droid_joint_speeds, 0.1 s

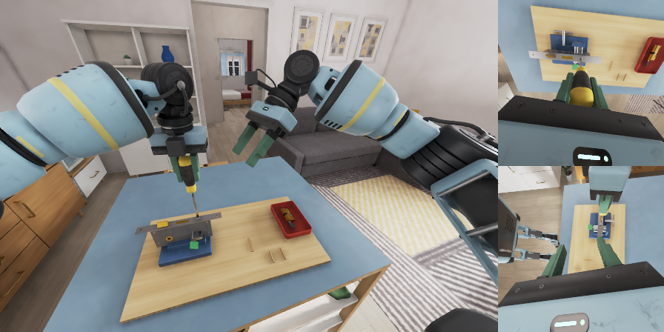R joints 127 38 -74 81 129 -88 130, 523 -120 338, -14 64 -75, 98 21 0, 58. L joints 131 4 -82 58 -82 105 -134, 572 13 274, 1 0 -100, -19 -98 0, 29. Torso joints 415. Base. Camera 195 -27 507, 82 -26 -51, -30 -95 0

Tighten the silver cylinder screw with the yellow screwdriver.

[0.00, 0.00, 0.00, 0.00, 0.00, 0.00, 0.00, 0.47, 0.00, -0.02, 0.06, -0.05, -0.01, 0.04, -1.08, 1.00, 0.000, 0.000, 0.000, 0.00]
